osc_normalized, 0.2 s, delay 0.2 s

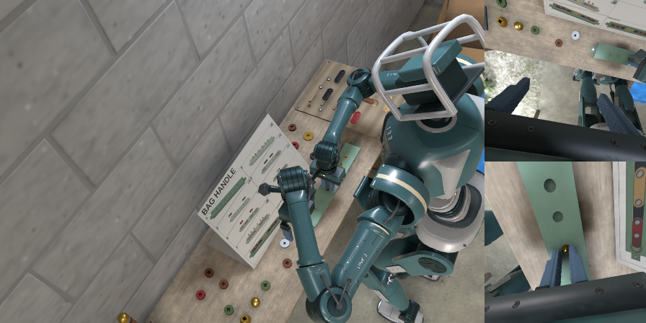R 312 74 19, 0 0 -100, 100 0 0, 14. L 249 343 293, 0 0 -100, 0 -100 0, 110. Base. Camera -143 828 1493, 44 -39 -81, -83 -53 -19

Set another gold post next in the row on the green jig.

[0.001, 0.000, 0.034, 0.000, 0.000, 0.000, 0.82, 0.000, 0.000, 0.000, 0.000, 0.000, 0.000, -1.00, 0.000, 0.000, 0.000]
